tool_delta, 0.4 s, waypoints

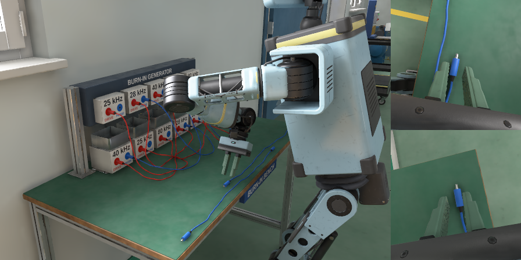R 482 580 1696, 26 87 42, 85 0 -52, 22. L 116 578 1116, -26 87 -42, -84 1 54, 22. Base. Camera 624, 0 35 94, 100 0 0

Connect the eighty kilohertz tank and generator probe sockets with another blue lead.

R488502528499500502500 L490502529499500502500 B500500500
